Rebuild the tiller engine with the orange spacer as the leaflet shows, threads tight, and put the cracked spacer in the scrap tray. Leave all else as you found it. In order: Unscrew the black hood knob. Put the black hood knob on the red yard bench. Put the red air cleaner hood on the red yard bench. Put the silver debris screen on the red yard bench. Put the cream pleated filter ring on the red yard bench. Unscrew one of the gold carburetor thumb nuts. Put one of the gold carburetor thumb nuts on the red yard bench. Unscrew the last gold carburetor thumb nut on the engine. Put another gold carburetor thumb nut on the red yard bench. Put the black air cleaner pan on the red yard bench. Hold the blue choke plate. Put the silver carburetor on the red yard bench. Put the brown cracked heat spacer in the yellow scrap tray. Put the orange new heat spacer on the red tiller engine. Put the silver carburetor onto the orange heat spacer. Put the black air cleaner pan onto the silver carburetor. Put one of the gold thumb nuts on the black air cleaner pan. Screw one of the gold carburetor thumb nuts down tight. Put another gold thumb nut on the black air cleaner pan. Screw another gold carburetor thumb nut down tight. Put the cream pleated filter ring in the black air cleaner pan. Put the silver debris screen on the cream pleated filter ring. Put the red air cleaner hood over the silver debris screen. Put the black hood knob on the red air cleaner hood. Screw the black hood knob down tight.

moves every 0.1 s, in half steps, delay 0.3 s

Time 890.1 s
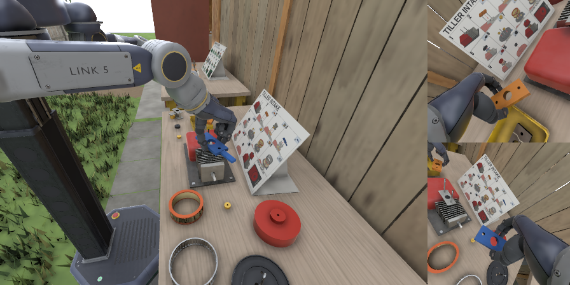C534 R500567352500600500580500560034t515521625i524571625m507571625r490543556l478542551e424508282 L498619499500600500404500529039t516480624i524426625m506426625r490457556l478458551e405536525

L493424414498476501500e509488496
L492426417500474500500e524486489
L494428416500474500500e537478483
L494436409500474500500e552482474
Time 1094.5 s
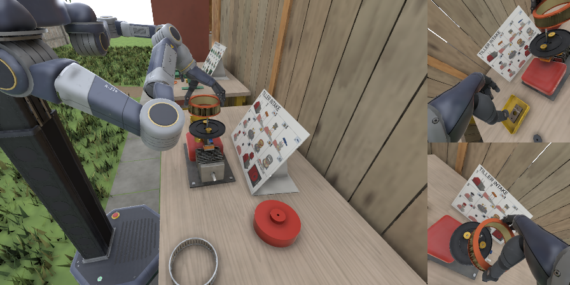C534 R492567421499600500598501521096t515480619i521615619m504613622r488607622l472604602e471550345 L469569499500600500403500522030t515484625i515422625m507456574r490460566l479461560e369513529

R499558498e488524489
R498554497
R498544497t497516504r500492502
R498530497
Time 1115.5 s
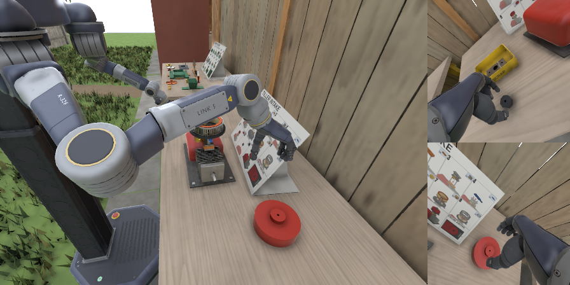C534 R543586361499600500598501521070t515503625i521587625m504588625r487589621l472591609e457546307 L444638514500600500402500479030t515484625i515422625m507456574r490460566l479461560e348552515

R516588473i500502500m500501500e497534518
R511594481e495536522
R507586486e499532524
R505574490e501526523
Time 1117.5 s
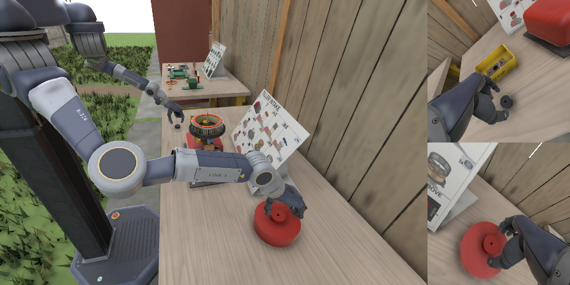C534 R554627346500600500598500521067t515506624i521588625m504588625r487589621l472590609e456560317 L444637514500600500402500479030t515484625i515422625m507456574r490460566l479461560e348552515

R498510501 L499510498
R497520502 L499522498
R497526502 L501526497
R498526501 L500526500
R499522498 L499522498
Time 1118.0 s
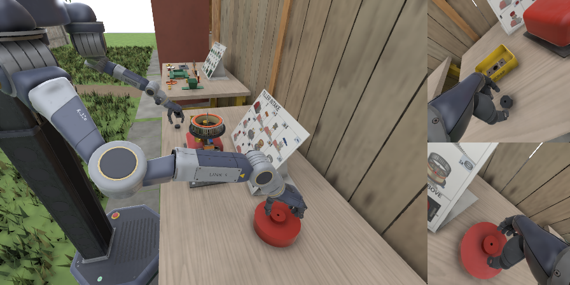C534 R555628347500600500598500521067t515506624i521588625m504588625r487589621l472590609e456560317 L444638514500600500402500479030t515484625i515422625m507456574r490460566l479461560e348553515

R499514498t500504500i500496500m500496500r500496500l500496500 L497516499t500495500i500504500
R497506499t500512500i500488500m500488500r500488500l500488500 L497508499t500494500i500511500
R497504499t500512500i500488500m500488500r500488500l500490500 L497504499
Rt500511500i500488500m500488500r500488500l500494499 Lt500495500i500505500
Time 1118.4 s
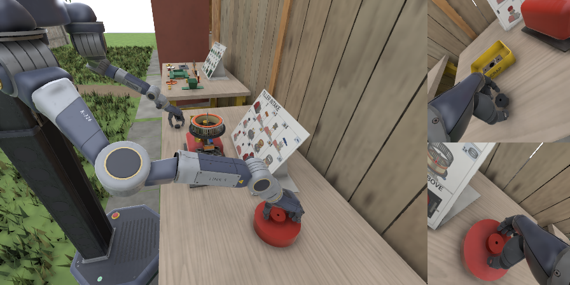C534 R554634347500600500598500521067t515506624i521588625m504588625r487589621l472590609e456562320 L445644514500600500402500479030t515484625i515422625m507456574r490460566l479461560e350556514

Rt500509500i500495500m500495500r500495500l500493499 Lt500495500i500502500
Rt500497500i500499500m500495500r500495500l500496500 Lt500496499i500505499
Rt501504499i500496499m500498499r500495500l500494500 Lt501490497i502513497m500500498r500500498l500499498
R497498499t501516497i499490498m500496499 L499498498t502483495i503519494m500500497r500500497l501500497
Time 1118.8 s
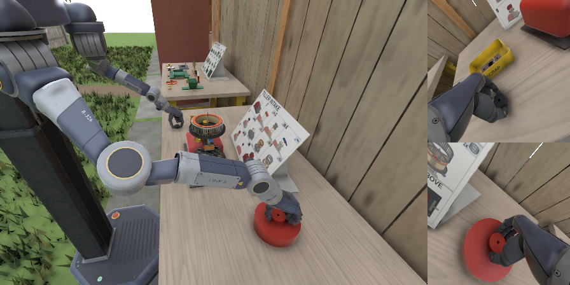C534 R555635347500600500598500521043t515517625i521576626m504575625r487576622l473578610e457562321 L445646514500600500402500479020t515479625i515431626m507456574r490460566l479461560e350557514

R497486499t502528493i499486497m500495498 L499486498t502482495i503519494m500500497r500500497l501500497
R496470500t502528493i499485497m500493498 L499472498t502481495m500500497r500500497l501500497
R493450504t502528492i500483496m501490497r500498500l500498500e499482477 L505454497500502500500m500500497r500500497
R489434512i500482496m501489497e498478471 L510438494500504500500m500500497r500500497l500500498
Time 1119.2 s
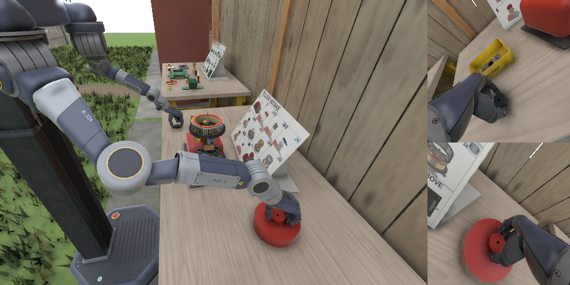C534 R554635347500600500598500521040t515518624i521574625m504573625r487569622l472571609e457562321 L445646514500600500402500479018t515477624i516433625m507456572r490460565l479461558e350557514

R482418521i499482496r500498500l500498500e495478470 L517424486500508500500m500500497r500500497l500500498
R476408530e495476470 L524412482500512500500m500500497l500500498
R472404534e500470474 L530404481500516500500m500500497r500499497l500499498
R470404538e503468479 L532404479500520500500
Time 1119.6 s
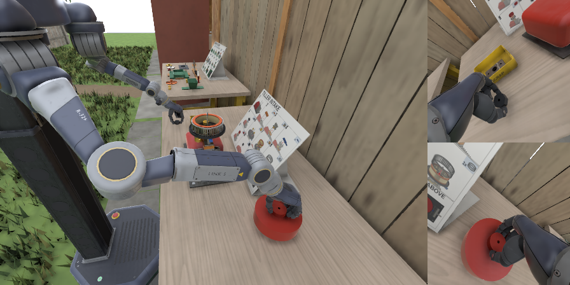C534 R553625348500600500598500521038t515520624i522574625m504573625r488567622l472569609e455560316 L446636513500600500402500480017t515477624i516433625m507456568r490460561l479461555e349552516

R466406543e506468484 L532404479500520500500m500499498l500499499
R460412549 L533402477500520500500
R454420558 L533402477500522500500r500499499l500499499
R450428566 L531402478500522500500
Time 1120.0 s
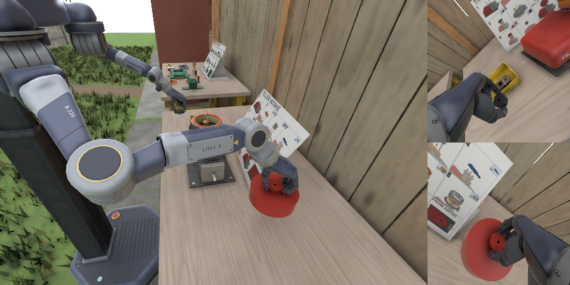C534 R548605356500600500598500521038t515520624i521574625m504573625r488566622l472568609e455554309 L452616509500600500400500492017t515477624i516433625m507456565r490459558l479460552e355536524

R445438573e518478510 L529406479500520500500
R443444575e522478516 L529410479497518499500t503481495m500500499r500499499
R442448576e526476522 L525420484497514499500
R442446576e530474528 L521432484500510500500
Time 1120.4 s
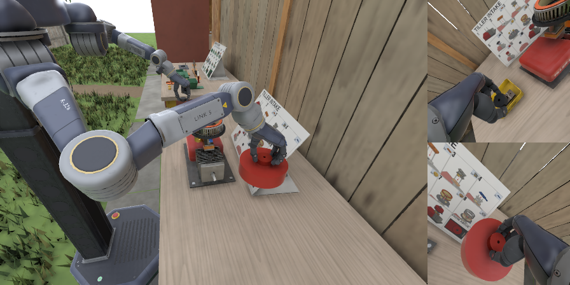C534 R538588368500600500598500520038t515520624i521574625m504573625r488566622l472568609e456549308 L460594504500600501400500508018t515477624i516433625m507455563r490459557l478459551e363516528

R441448574e533474536 L516446487500506500500
R441448574e534472542 L512456490500504500500
R442448576e536470548 L510468494500504500500
R442450576e536470556 L506480494
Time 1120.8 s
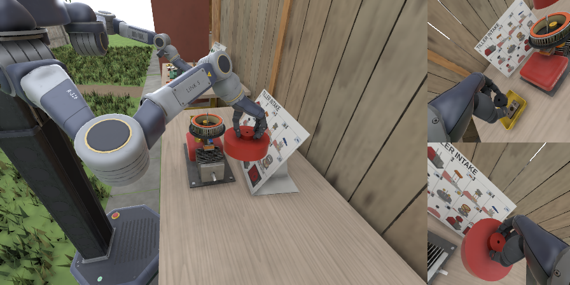C534 R526576385500600500598500520038t515520624i521574625m504573625r488566622l472568609e462543312 L466577500500600500402500520018t515477624i516433625m507455562r490458556l478459551e367508528

R438458578e534472564 L501488497
R438466581e530474569 L499494498
R440478577e525480572 L499496498499500498500
R444490572e519488571 L499498498
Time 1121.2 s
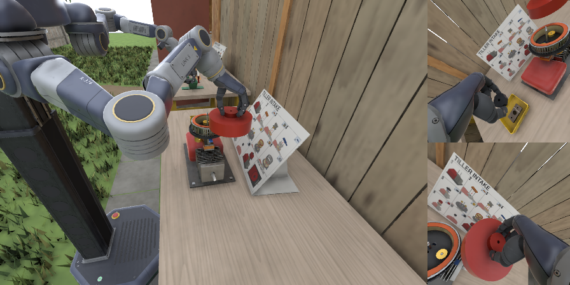C534 R513565402500600500598500520038t515520624i521574625m504573625r488566622l472568609e469537323 L469570499500600500403500522018t515477624i516433625m507455562r490458556l478459551e369506528

R449502561e513496561
R459510550e507500552
R473524532e502510529
R484536515e499518513
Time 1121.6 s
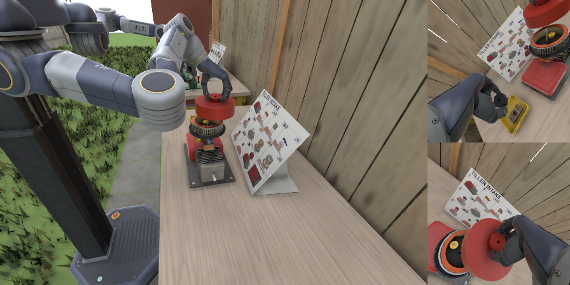C534 R501560419500600500598500521038t515520624i521574625m504573625r488566622l472568609e475533338 L469569499500600500403500522018t515477624i516433625m507455562r490458556l478459551e369506528

R491542504
R497540499
R498532497
R499520498
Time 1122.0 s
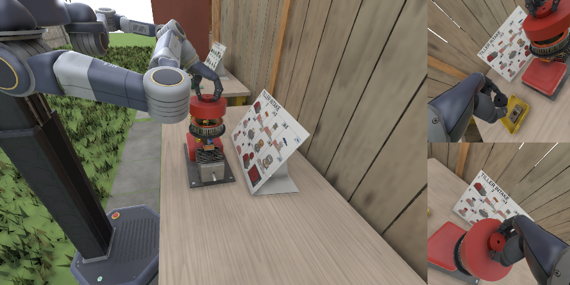C534 R494566427500600500598500520038t515520624i521574625m504573625r488566622l472568609e476534346 L469569499500600500403500522018t515477624i516433625m507455562r490458556l478459551e369506528

R499510498
hold
R498500497
hold
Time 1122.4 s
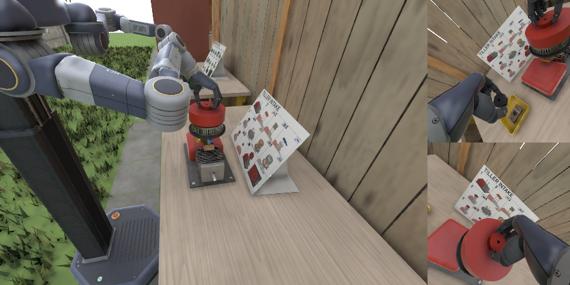C534 R494573428500600500598500521038t515520624i521574625m504573625r488566622l472568609e475539345 L469569499500600500403500522018t515477624i516433625m507455562r490458556l478459551e369506528

hold
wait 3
R499496498501500497500
R499502498
R496512498
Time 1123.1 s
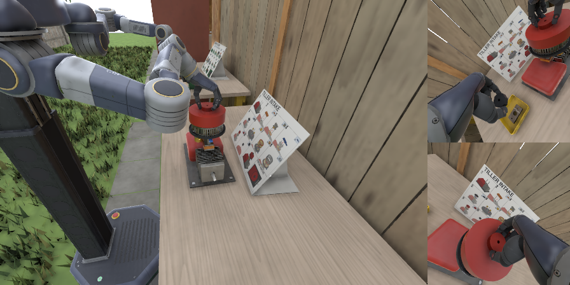C534 R494574428500600500598500521038t515520624i521574625m504573625r488566622l472568609e475539345 L469569499500600500403500522018t515477624i516433625m507455562r490458556l478459551e369506528

R496516498
R498514497
R499508498
R499504498
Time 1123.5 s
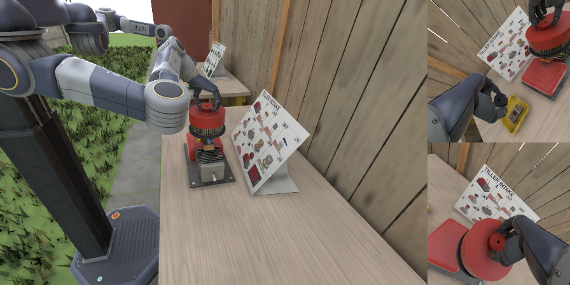C534 R494576428501600500598499521038t515520624i521574625m504573625r488566622l472568609e474540345 L469569499500600500403500522018t515477624i516433625m507455562r490458556l478459551e369506528

R498500497
Rt501526493
hold
hold
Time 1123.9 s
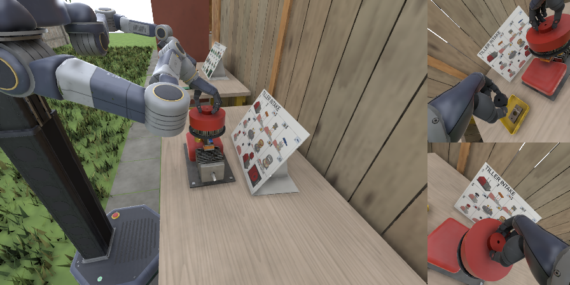C534 R494578428501600500598499521038t515520624i521574625m504573625r488566622l472568609e474541345 L469569499500600500403500522018t515477624i516433625m507455562r490458556l478459551e369506528

hold
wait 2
R500498496
hold
hold
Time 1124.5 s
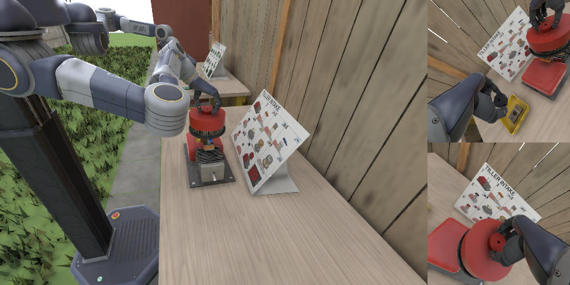C534 R494578428501600500598499521038t514520624i521574625m504573625r488566622l472568609e474541345 L469569499500600500403500522018t515477624i516433625m507455562r490458556l478459551e369506528

R498508497e501498497
R498518497
R498522497
R498522497
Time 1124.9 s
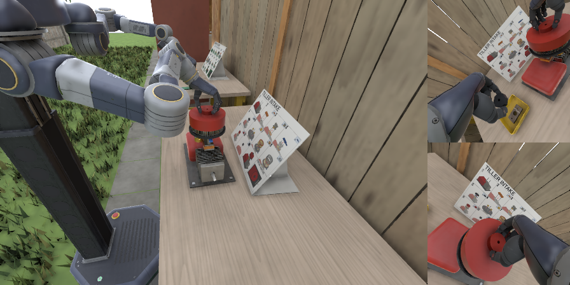C534 R494578428501600500598499521038t514520624i521574625m504573625r488566622l472568609e474541345 L469569499500600500403500522018t515477624i516433625m507455562r490458556l478459551e369506528

R498520497
R498528497
R498530497t503528492m500490497
R501514497 Lt504481495r499499500
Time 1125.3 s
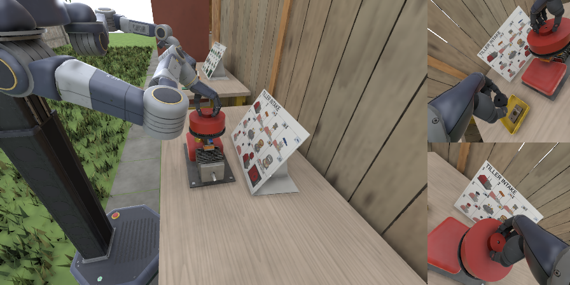C534 R494581428502600501598498521038t514520624i521574625m504573625r488566622l472568609e474543344 L468569499500600500403500522018t515477624i516433625m507455562r490458556l478459551e369506528

hold
hold
hold
hold
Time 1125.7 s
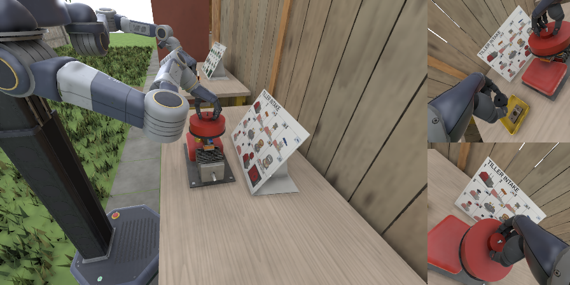C534 R494585428501600500598499521038t515520624i521574625m503573625r488566622l472568609e473545344 L469569499500600500403500522018t516477624i516433625m507455562r490457556l478459551e370506528

R499498498 Lt501481495
hold
hold
hold
R498500497t501523494i499485497m501492498
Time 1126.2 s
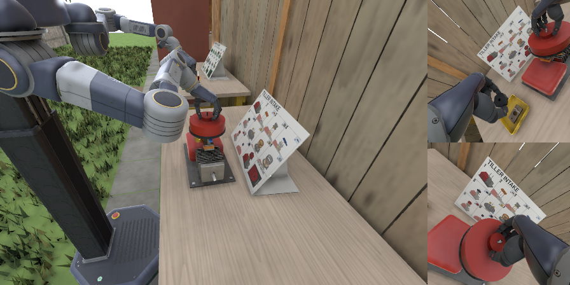C534 R494585428501600500598499521038t515520624i521574625m503573625r488566622l472568609e473545344 L469569499500600500403500522018t517477624i516433625m507455562r490457556l478459551e369506528

Rt500510498i500494499m501496499
Rt500499500i500501500m500501500
Rt500498500i500502500m500502500r500502500l500502500
Rt500497500i500503500m500503500r500504500l500504500
Rt500497500i500503500m500504500r500505500l500505500
Rt500489500i500509500m500509500r500516500l500516500
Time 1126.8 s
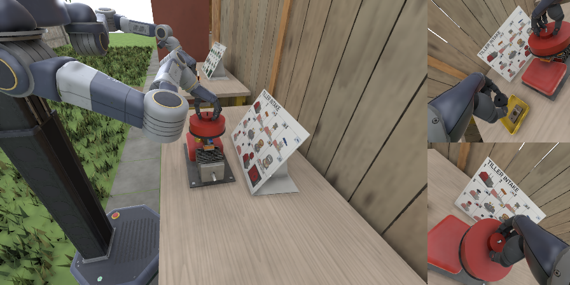C534 R494585428501600500598499521041t515518624i521575626m503574626r488566622l472568609e473545344 L469569499500600500403500522018t517477624i516433625m507455562r490457556l478459551e369506528

Rt500484500i500511500m500513500r500519500l501516500
Rt500484500m500512500
Rt500492500m501509500
R499498498t500499500i500503500m501507499r500504500l500505499
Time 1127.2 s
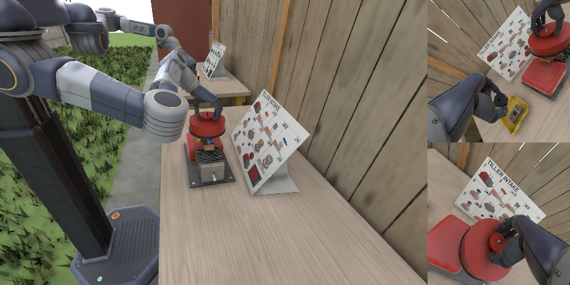C534 R494585428501600500598499521056t515511624i521583626m503582626r487579622l472581610e473545344 L469569499500600500403500522018t517477624i516433625m507455562r490457556l478459551e369506528

R499490498t500494500i499510500m501515499r500511500l499511496
R498476497t501487499i500517499m500517499r500518500l500511496 Lt500482495i502519494
R498460497i500513498m500510500l500508496
R498450497t500494499l499508496 L498498497
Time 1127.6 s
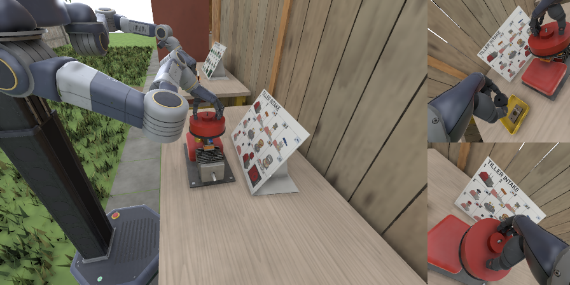C534 R494585428501600500598499521077t515500624i521590626m504594625r487590622l473591609e473545344 L469569499500600500403500522018t517477624i516433625m507455562r490457556l478459551e369506528

R499452487m500499501 L501498487500496500500
R502460473500498500500e502480477 L507498474500490500500e520492501
R504474450500494500500e496486450 L512500456501482502500e538498504
R504482428500492500500e486498426 L519500440501472502500e552506507
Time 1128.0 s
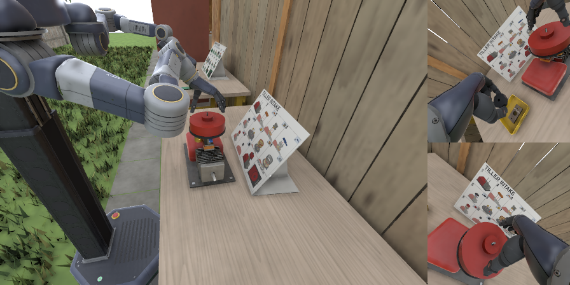C534 R494576427501600500598499521096t515487623i521605624m504607625r487607622l472601604e474542345 L469569499500600500402500522018t515477624i515434625m507455562r490457556l478459551e369506528

R505490409500488500500e472508404 L523500428500460500500e573514506
R505494397501484502500e457514389 L523498425500450500500e595512500
R507496393501480502500e444516386 L523498428502446499500e614518496
R507498393500480500500e430516391 L523498433501446497500e623520480
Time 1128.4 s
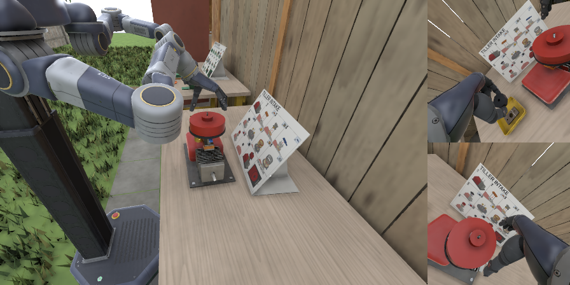C534 R495571415501600500597499525096t515487623i521606624m504607626r487607622l472605602e473539334 L472569489499600500400499505018t515477624i515434625m507455562r490457556l478459551e377505528

R507498393500480500500e420514397 L521500437499446498500
R506496394498478501500 L520500439500446500500
R506496394498478501500 L519500440500446500500e623486435
R507498396501480502500 L520500442500446500500e613486425
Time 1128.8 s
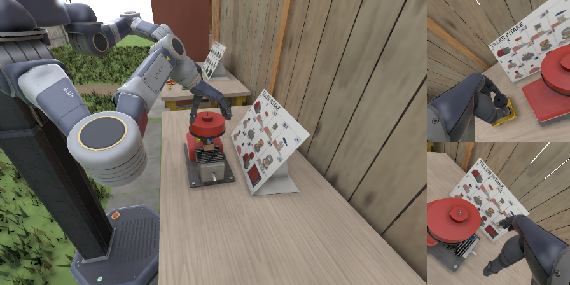C534 R497570392501600500592499539096t515488623i521606624m504607626r487607622l472605602e460542310 L478569474500600500406500466018t515477624i515434625m507455562r490457556l478459551e399509527

R507498403500484500500 L520498442500448500500e601494421
R505498416498486501500 L520500442500448500500e591500415
R502498432498490501500 L520502442500448500500e581496408
R502498444500492500500 L519502440500448500500e568480402
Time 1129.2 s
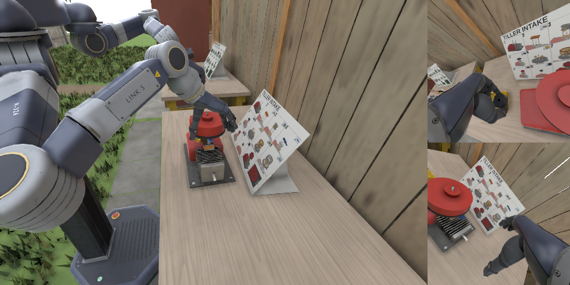C534 R499570369500600501585499553096t515488623i521606624m504607626r487607622l472605602e441545292 L483570461500600500427500431018t515477624i515434625m507455562r490457556l478459551e425507514

R502498458 L521500437500448500500e558472394
R500498471500498500500 L521498432500448500500e548476390
R497498485 L522502431500452500500e538484392
L522506434500458500500e528490396
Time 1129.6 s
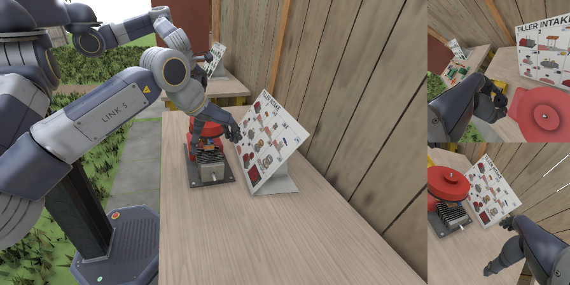C534 R500570354500600501580500559096t515488623i521606624m504607626r487607622l472605602e429547287 L487570447500600500460500408018t515477624i515434625m507455562r490457556l478459551e443505494

L518510446500468500500e520502416
R498498504 L513516461499480498500e514510436
L506520477497490499500e507508462
L501516490e503502479
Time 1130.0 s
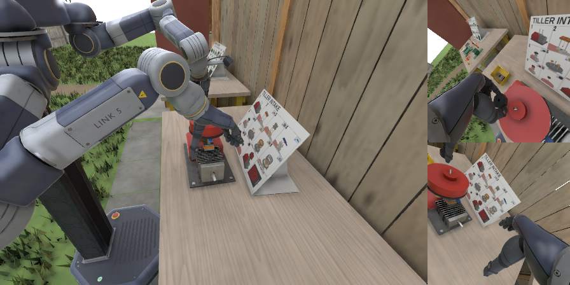C534 R500569351500600501580500560096t515488623i521606624m504607626r487607622l472605602e426547286 L493571432500600501494501400018t515477624i515434625m507455562r490457556l478459551e451500470

L499510498e501500490
L498504501
hold
hold
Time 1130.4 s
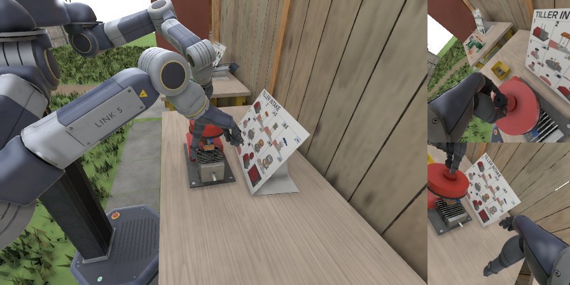C534 R500569351500600501580500560096t515488623i521606624m504607626r487607622l472605602e427547286 L494575427500600500501500400018t515477624i515434625m507455562r490457556l478459551e453501461

hold
hold
hold
R497498507 L496500505
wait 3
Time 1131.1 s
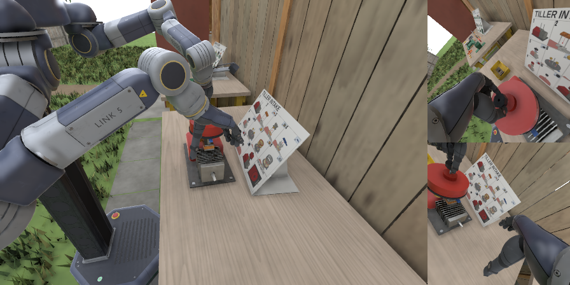C534 R500569351500600501580500560096t515488623i521606624m504607626r487607622l472605602e427547286 L494575427500600500501500400018t515477624i515434625m507455562r490457556l478459551e453501461

L496498505
L498500508
L497504507
L498510504
L497508502
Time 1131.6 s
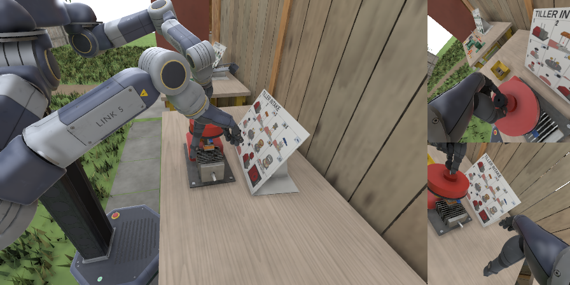C534 R500569352500600501580500560096t515488623i521606624m504607626r487607622l472605602e427547286 L494575428500600500501500400018t515477624i515434625m507455562r490457556l478459551e453501461

L497504502
hold
hold
L498504501
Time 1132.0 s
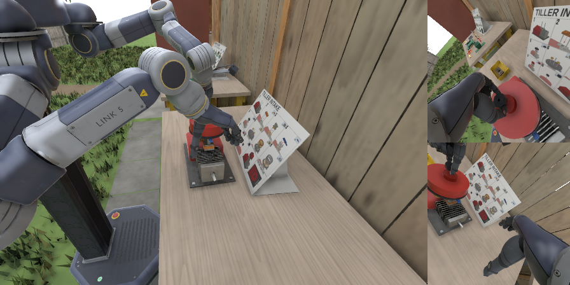C534 R500569352500600501580500560096t515488623i521606624m504607626r487607622l472605602e427547286 L494577428500600500501500400018t515477624i515434625m507455562r490457556l478459551e453502462

L498506501t502482496i503517495
L497508502
L497506502
L497504502t501483496i502516495
